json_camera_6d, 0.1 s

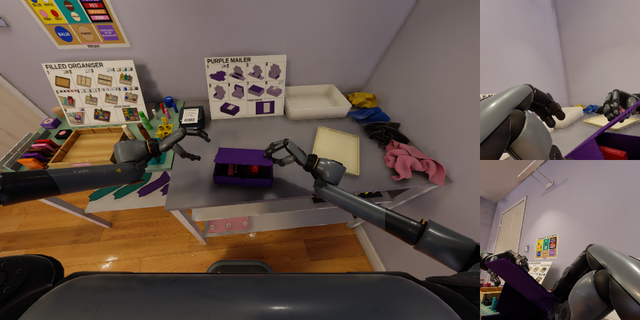R 99 -18 583, -89 18 42, -29 -94 -20, 1, tips 16 30 122, 23 46 123, 6 47 124, -12 45 120. L -138 -43 573, 79 34 51, -45 89 10, 57, tips 17 -10 124, 27 -84 125, 6 -83 124, -16 -84 121. Base. Head 0 53. Camera 591, 0 -61 -79
{"right": {"position": [0.099, -0.018, 0.583], "rotation": [-0.357, 0.295, -0.886, -0.287, -0.937, -0.197], "gripper": 0.001, "thumb": [0.016, 0.030, 0.122], "index": [0.023, 0.046, 0.123], "middle": [0.006, 0.047, 0.124], "ring": [-0.012, 0.045, 0.120]}, "left": {"position": [-0.138, -0.043, 0.573], "rotation": [0.413, 0.310, -0.856, -0.452, 0.886, 0.103], "gripper": 0.057, "thumb": [0.017, -0.010, 0.124], "index": [0.027, -0.084, 0.125], "middle": [0.006, -0.083, 0.124], "ring": [-0.016, -0.084, 0.121]}, "base": [0.000, 0.000, 0.000], "head": [0.000, 0.919]}

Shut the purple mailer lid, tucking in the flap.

{"right": {"position": [0.099, -0.014, 0.587], "rotation": [-0.361, 0.313, -0.878, -0.294, -0.932, -0.211], "gripper": 0.000, "thumb": [0.021, 0.066, 0.105], "index": [0.021, 0.028, 0.113], "middle": [0.006, 0.032, 0.114], "ring": [-0.012, 0.043, 0.119]}, "left": {"position": [-0.134, -0.046, 0.561], "rotation": [0.520, 0.332, -0.787, -0.516, 0.856, 0.020], "gripper": 0.057, "thumb": [0.017, -0.010, 0.124], "index": [0.027, -0.084, 0.125], "middle": [0.006, -0.084, 0.124], "ring": [-0.016, -0.084, 0.121]}, "base": [0.000, 0.000, 0.000], "head": [0.000, 0.919]}
